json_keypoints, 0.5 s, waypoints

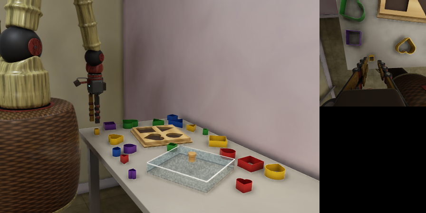R 357 244 82, 0 0 -100, -6 -100 0, 32. Base. Camera -90 -1054 446, 51 83 -22, 86 -52 2
{"arm": {"points": [356.9, 243.8, 202.3, 358.3, 270.1, 82.3, 355.2, 217.9, 82.2]}, "base": [0.0, 0.0, 0.000]}

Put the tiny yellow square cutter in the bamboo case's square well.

{"arm": {"points": [360.7, 248.4, 189.5, 362.1, 274.7, 69.6, 359.0, 222.5, 69.5]}, "base": [-0.1, -0.2, 0.000]}
